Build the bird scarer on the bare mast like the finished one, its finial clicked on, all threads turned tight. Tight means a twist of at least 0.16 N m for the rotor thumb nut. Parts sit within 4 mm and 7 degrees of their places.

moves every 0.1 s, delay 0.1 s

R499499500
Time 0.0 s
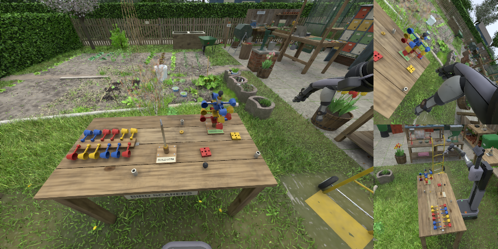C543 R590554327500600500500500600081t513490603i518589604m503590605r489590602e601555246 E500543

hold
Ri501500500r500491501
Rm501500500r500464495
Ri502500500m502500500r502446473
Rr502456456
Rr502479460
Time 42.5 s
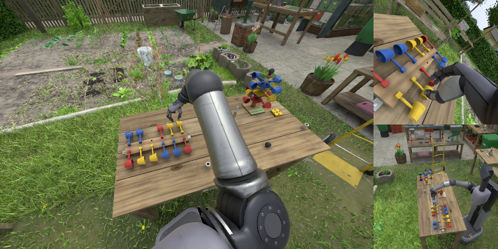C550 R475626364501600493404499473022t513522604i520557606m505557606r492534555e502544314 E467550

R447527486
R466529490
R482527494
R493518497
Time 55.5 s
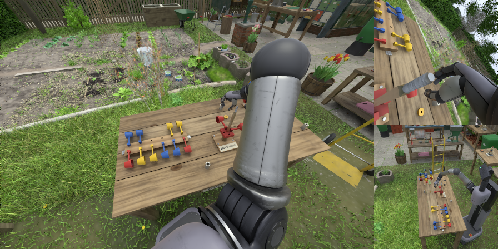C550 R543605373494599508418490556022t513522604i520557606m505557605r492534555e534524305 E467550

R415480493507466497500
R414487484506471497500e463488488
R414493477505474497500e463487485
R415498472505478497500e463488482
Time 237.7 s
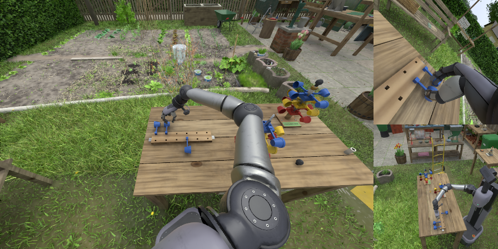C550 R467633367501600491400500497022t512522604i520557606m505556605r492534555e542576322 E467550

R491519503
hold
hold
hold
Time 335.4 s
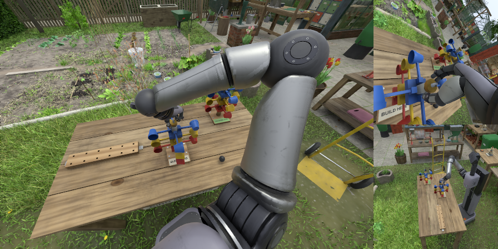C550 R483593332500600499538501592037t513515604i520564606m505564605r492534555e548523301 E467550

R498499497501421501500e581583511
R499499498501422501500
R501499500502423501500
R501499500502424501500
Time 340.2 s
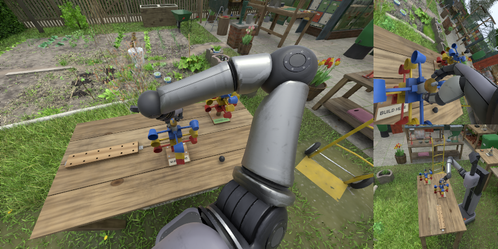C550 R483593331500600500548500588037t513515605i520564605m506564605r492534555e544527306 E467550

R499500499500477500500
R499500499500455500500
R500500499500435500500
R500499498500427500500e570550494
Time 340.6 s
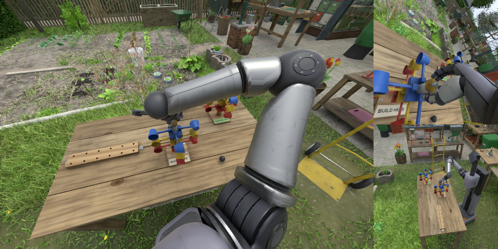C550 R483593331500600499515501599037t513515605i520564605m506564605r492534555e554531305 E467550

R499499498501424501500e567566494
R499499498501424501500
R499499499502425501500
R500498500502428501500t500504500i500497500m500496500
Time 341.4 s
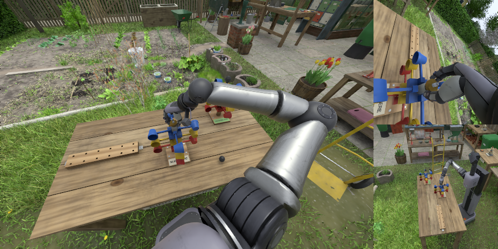C550 R483593331499600500410499543026t513520605i520557606m506559606r492534555e576557301 E467550

Rt500502499i499497499m500497499
Rt501509498i499491498m500492499r500500499
Rt502516495i498486496m499488497r500500497
R499500499500502499500t502519493i498486496m499488496
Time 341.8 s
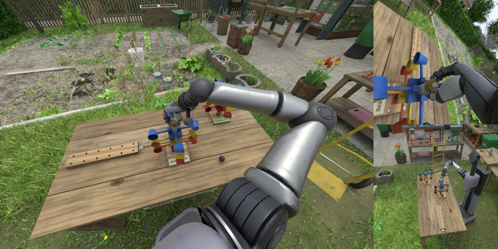C550 R483593331499600500409499542022t513522604i520556605m506558605r492534554e576557302 E467550

R500500499500516499500t502520493i498487496
R500500499500533499500r500500498e495492503
R500500499500547499500m500489496r500500498
R500500500500555500500r500500498
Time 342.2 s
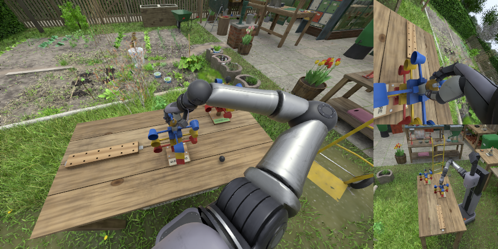C550 R483593331500600500422501563021t509523604i521555605m505559605r492534551e575555302 E467550

R501500501501558500500
R501499500501558500500t510519494m499488496r500500498
R500499499501544500500
R500499499501527500500
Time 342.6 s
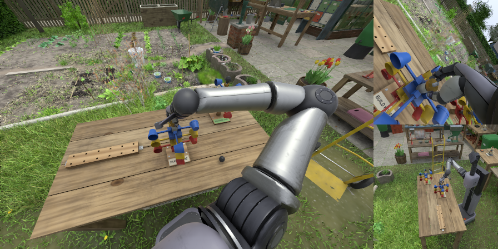C550 R483594331500600499469501595020t505524603i521555605m505557605r492534549e566543305 E467550

R500499499501513500500t514519494r500501498
hold
Rt516519494i497487496
hold
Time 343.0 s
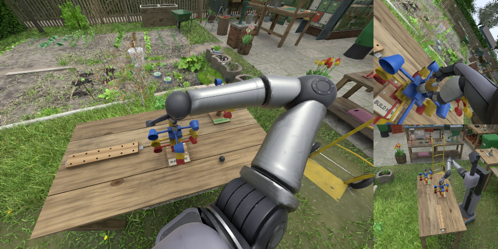C550 R483594331500600500479500598020t505524603i521555605m505557605r492535547e563540305 E467550

R500499499500502500500t517522492i497486495m500488495r500501500
R500499499500510500500t517531486i496481493m499484493
R500499499500519500500t517532485i496480492m499483492r500501500
R499499498500527500500
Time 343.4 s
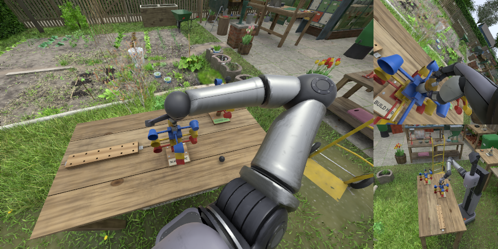C550 R483594331500600500486500599019t507524603i522555605m504555604r492535547e561539305 E467550

R498499498501529500500t517532485i495479492e472481505
R498499498501523500500i494478491m501488495
R498499498501515500500t520531485
R498499499500508500500
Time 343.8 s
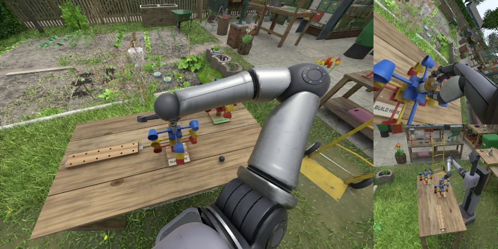C550 R483594331500600500512500599014t506527603i528553605m505553604r492536547e555534306 E467550

Rt521530484i489477489m500487494
hold
R496499499i489476488
Rt517525489i491478490m499490495
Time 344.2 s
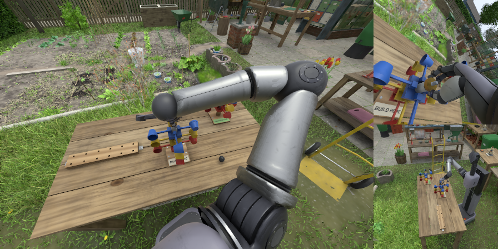C550 R483594331500600500514500599015t507527603i521556605m506551603r492536547e553534307 E467550

Rt507510498i498492498m500497499
Rt498499500i507499500m500503501
Rt499498500i510500500m501504501
Rt500497499i505501499m500505500
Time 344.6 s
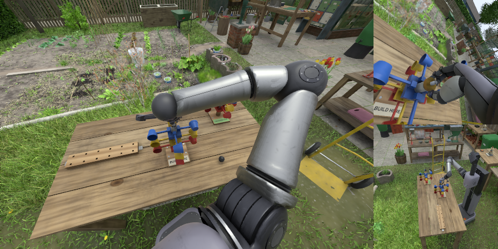C550 R483594331500600500514500599019t504525603i524557606m505555604r492536547e553534307 E467550

Rt501496500i503502499m500504500
Rt505490500i499509499m500510500r500499503
Rt507490501i497507500m500511501r500499504
Rt506494501m500510501r500499505
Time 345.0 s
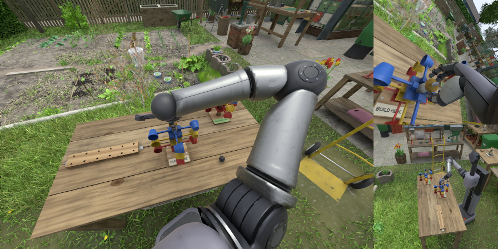C550 R483594331500600500514500599036t508516603i525564605m505564604r492535550e554534307 E467550

Ri495500501m500501501r500499505
Rm500497501r500499504
Rt501501501m500496500
hold
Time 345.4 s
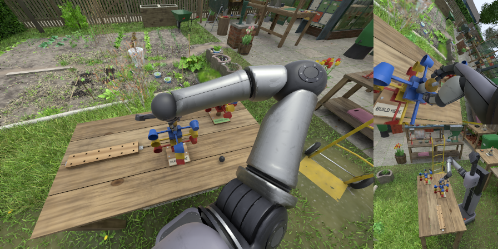C550 R483594331500600500514500599038t512514604i520564606m505565605r492534555e554534307 E467550

Rr500500501
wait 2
R499499499500498500500
R499499499500497500500t501505500i500494500m500496500
R499499499500497500500t501513500i500486500m500488500
Rm500488500
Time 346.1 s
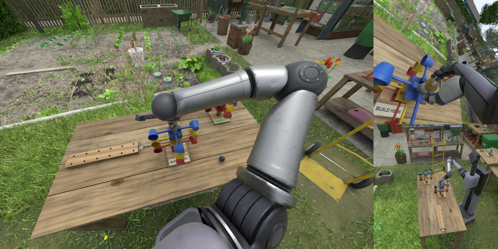C550 R483594331500600500512500599033t512517605i520561606m505563605r492534556e555534307 E467550

Rt500508500i499497499
R499500499t501508497i498493497m500499498r500500499
Rt502522491i497487495m500493495r500500498
Rt504532484i497481493m499487493r500500497
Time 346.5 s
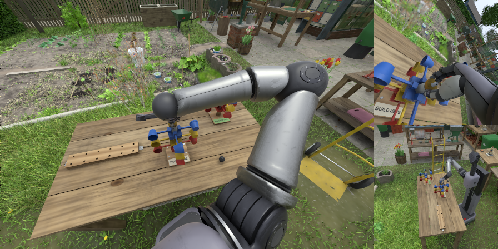C550 R483594331500600500511500599022t513522605i520557606m505557605r492534555e555534307 E467550

hold
R499499499500502500500t504532485i498479492m499485494r500500498
R500499499500512500500i498478492r500500498
R500499500500525500500r500500498
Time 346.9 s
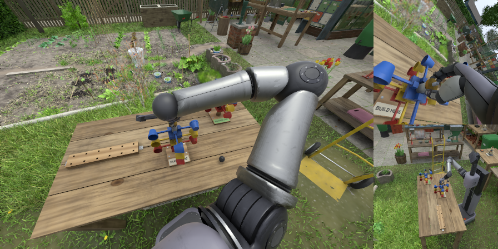C550 R483594331500600500512500599020t512524604i521557606m504555604r492534552e554534307 E467550

R499499499500535500500
R499499500500538499500t505532485m501488495r500500498e465486503
R499499499500529499500
Rt511532485i495482493m500486494r500500498
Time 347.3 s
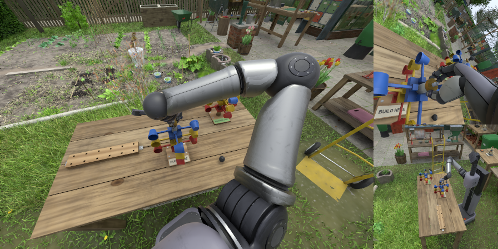C550 R483594331500600500544500590018t506524603i522554605m505556604r492534550e545529307 E467550

hold
R501499498500503500500
Rt515532485i496482493r500501499
hold
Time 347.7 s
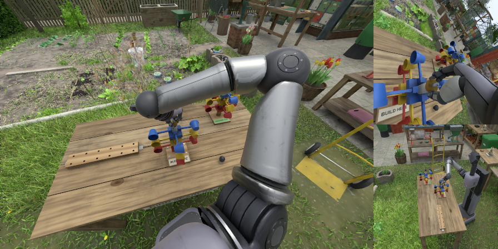C550 R483594331500600500553500585018t505524603i521554605m506556604r492534548e543528307 E467550

Rt513526490i497486495m499489495
Rt505509498i499495499m500496499
Rt500499500i500501500m500501500r500499501
Rt500498500i500502500m500502500
Rt500497500i500503500m500503500
Rt500496500i500503500m500504500
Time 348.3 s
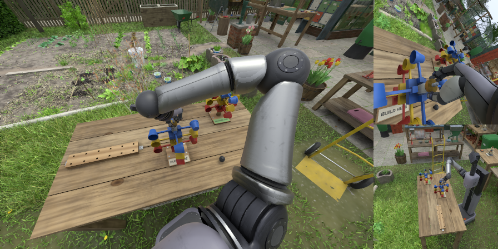C550 R483594331500600500554500584024t505521603i521558606m506558605r492534549e543528308 E467550

R499499499t504492500i499508499m500507500r500500503
Rt506493500m500504500r500500504
Rt506496501i499505500r500500505
Rt504499501i499501501r500500504
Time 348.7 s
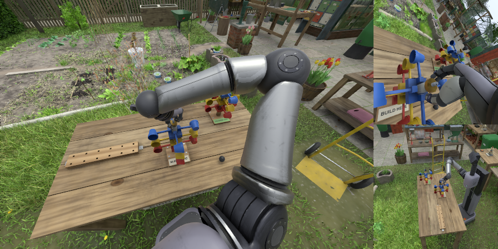C550 R483594331500600500554500584037t509515604i520564605m506564605r492534552e543528308 E467550

hold
Ri500499500
Rt501500500
Rr500500501
Rm500500501
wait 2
R499492499
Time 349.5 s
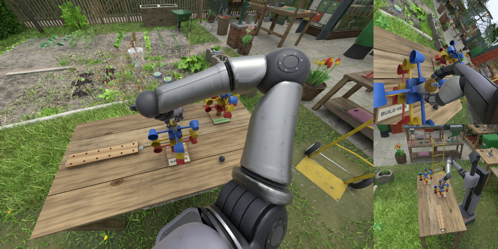C550 R483594331500600500554500584037t512514604i520564606m506564606r492533556e543528308 E467550

R499483499
R499470499
R499462499
R500462499e506492491
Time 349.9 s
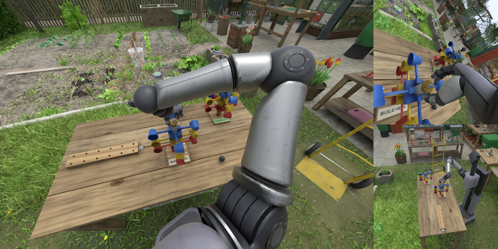C550 R483587331500600500554500584037t512514604i520564606m506564606r492533556e544526305 E467550

R500467499e505494493
R500478499
R499487499
hold
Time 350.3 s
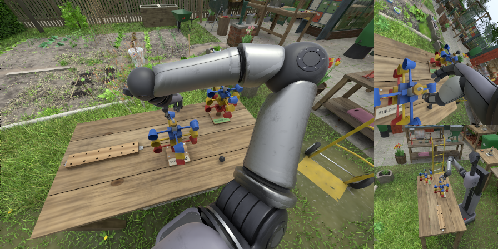C550 R483578332500600500554500584037t512514604i520564606m506564606r492533556e545525304 E467550

hold
hold
hold
B498500496
B490500483
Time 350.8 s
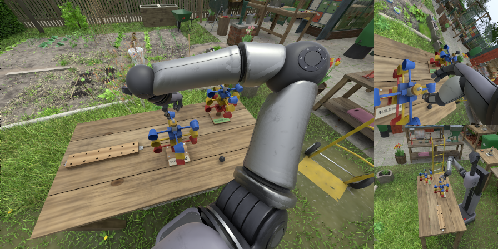C550 R483578331500600500554500584037t512514604i520564606m506564606r492533556e545525303 E467550

B480501465
B471501449
B465502439
B462502435
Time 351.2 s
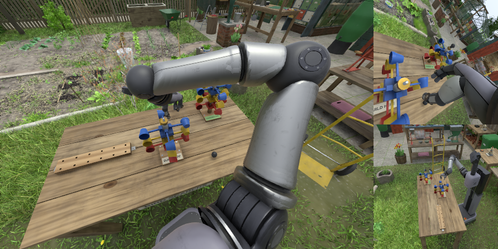C550 R483578331500600500554500584037t512514604i520564606m506564606r492533556e549524300 E467550

B464502437
B469501445
B477501459
B487501477
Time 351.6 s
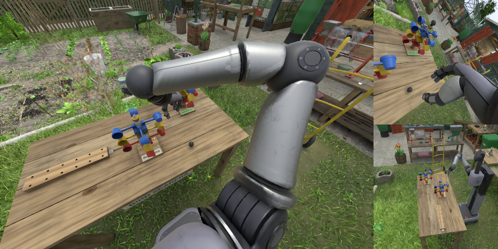C550 R483578331500600500554500584037t512514604i520564606m506564606r492533556e546525303 E467550

hold
hold
hold
hold
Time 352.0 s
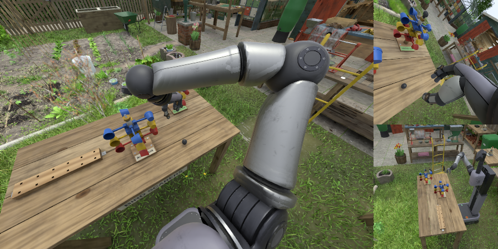C550 R483578331500600500554500584037t512514604i520564606m506564606r492533556e545525303 E467550

hold
hold
hold
hold
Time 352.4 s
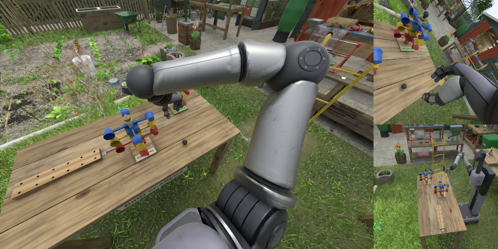C550 R483578331500600500554500584037t512514604i520564606m506564606r492533556e545525304 E467550

hold
hold
R501507501t500496500i500504500m500504500
R503517504500499500500t500495500i500505500m500506500
R507536509i500505500
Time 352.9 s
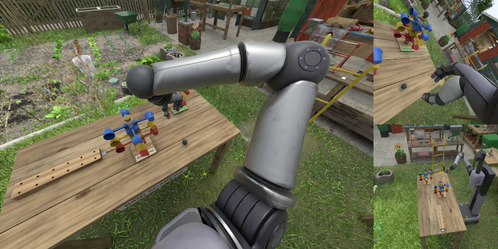C550 R483579332500600500554500584040t512513604i520566606m506566606r492533556e545525304 E467550

R510553514500498500500e506521515
R513568518500498500500e506527519
R515576520500497500500e505531520
R516580521500497500500e503532520
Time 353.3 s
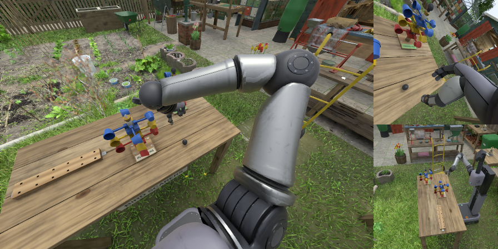C550 R486595336500600500552500585047t512510604i520569606m506570606r492533556e547532309 E467550

R517581521501497500500e500533520
R516579519501497500500e497532519
R514576516501497500500e493531518
R510569510e488528516
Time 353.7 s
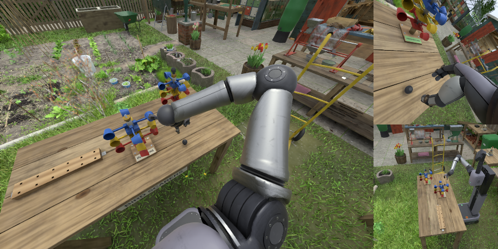C550 R491620343500600500549500587048t512510604i520570606m506570606r492533556e546542315 E467550

R505561505e484526515
R502549501
R500536500
R500522499
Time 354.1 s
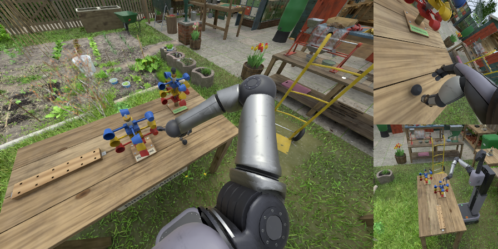C550 R493639345500600500548500588048t512510604i520570606m506570606r492533556e541549319 E467550

hold
hold
hold
hold
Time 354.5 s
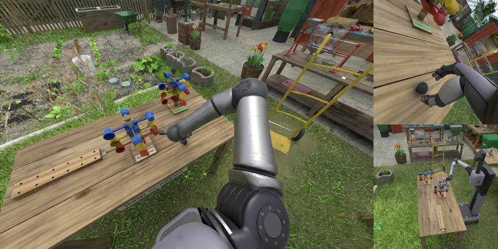C550 R493643345500600500548500588048t512510604i520570606m506570606r492533556e540551320 E467550

R499504499t500503500i500497500m500496500
R498509500t501507500i500498500m500497499r500500499
R498515500t500503500i500497500m500497500r500501500
R499517500t501507499i500497499m500497499r500500499
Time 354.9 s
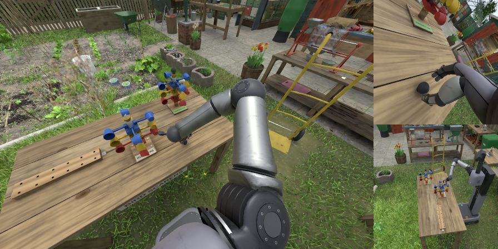C550 R493645345500600500548500588041t513514604i520567606m506567605r492534555e538552321 E467550

R499517499t500498500i500499500m500499500r500500501
R500515499t500498500
R500510499499500501500
Rm500501500
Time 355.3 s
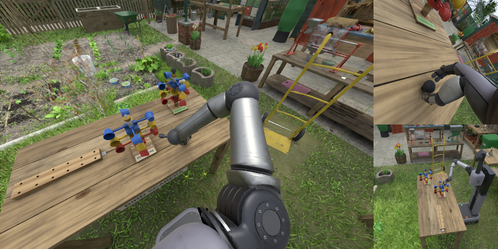C550 R493650345500600500548500588040t513513604i520566605m506566605r492534556e536554321 E467550

R500502499r500500499
R500500499500500500500t500504500i500496500m500496500
R499500499t500505500i500495500
Ri500494500m500495500
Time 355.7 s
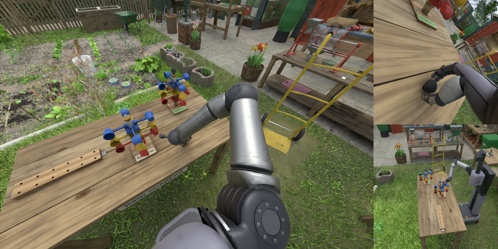C550 R493651345500600500548501588034t513516604i520563606m506562605r492534555e536555322 E467550

Rt500504500i500494500m500495500
Rt500504500i500494500m500495500
Ri500494500m500495500
Rt500504500i500494500m500495500
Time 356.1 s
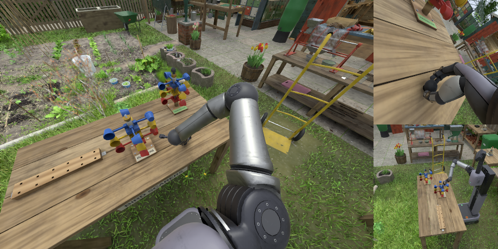C550 R493651345500600500548501588026t513519604i520557606m506558605r492534555e536555322 E467550

Rt500499500i500494500m499500500
Rt500507499i499496499m500498499
Rt501516496i499494498m500494498r500500498
R500499499t502521494i498493497m500492497
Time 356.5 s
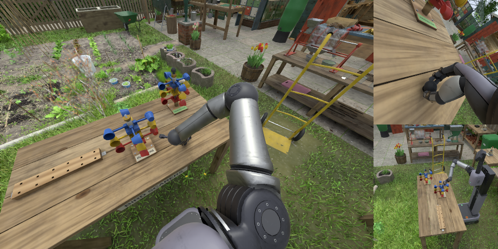C550 R493651345500600500548501588023t512520604i520554606m505556605r492534555e536555322 E467550

R500494499t502515496i499494498m500494498r500500497
R500488499t502515496i499491497m499492497
R500478499t502515496r500500498
R499471499t501516496r500500498
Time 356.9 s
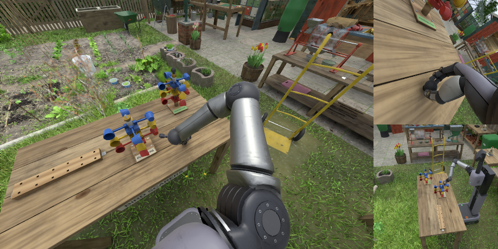C550 R493648345500600500548501588022t513521604i521554605m505556605r492534552e537553321 E467550

R499471499r500500498e513488494
R499476499t501517495m500492497r500500498
R500484499r500500498
Rt502518495i498491497m500491497r500501498
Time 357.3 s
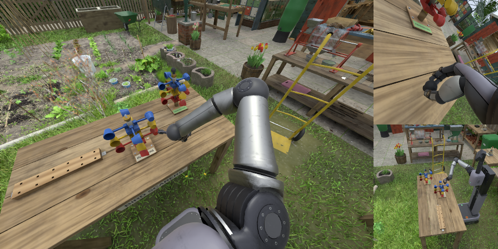C550 R493641345500600500548501588021t513521604i521554605m505556605r492534549e541550319 E467550

Ri498490497
Rt502519495r500501499
Rt502519494r500501499
hold
R499498500t502520494m500490496r500501499
R499490500i498489497
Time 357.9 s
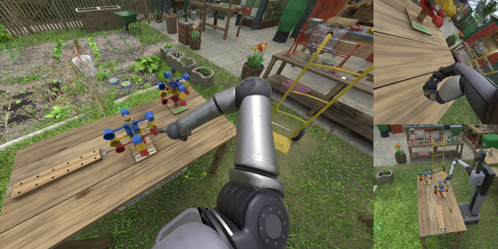C550 R493640345500600500548501588021t513522604i520554605m505556605r492535547e541549319 E467550

R496480499t502521493
R487463495500497500500
R476448491500494499500
R463436487501490499500e494471489
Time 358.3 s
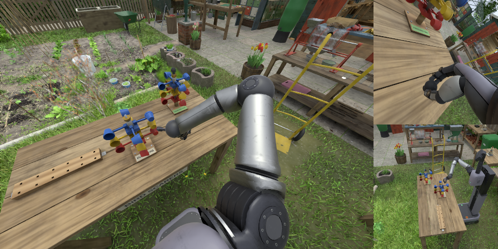C550 R491633345499600500547501588021t513522604i520554606m505556605r492536547e542545317 E467550

R455430485501487499500
R450428486500485500500
R447427487500483500500
R445428489500482500500e478472486
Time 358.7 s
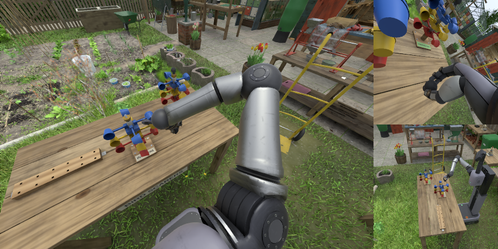C550 R478612341500600500535500594021t513522604i520554606m505556605r492536547e538535313 E467550

R442430491500481499500e474475487
R439433494500480499500e469480489
R436438498500480500500e465484490
R437449500500482500500e461489492
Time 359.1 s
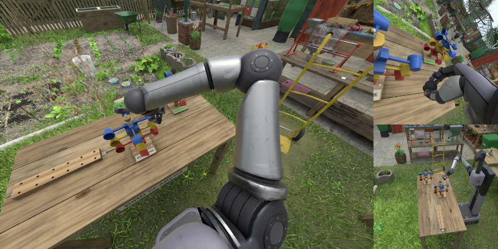C550 R458588339501600500512500599021t513522604i520554606m505556605r492536547e529528310 E467550

R440462501500485500500e459495493
R450478500500489500500e462499495
R461491499e469502497
R475498499
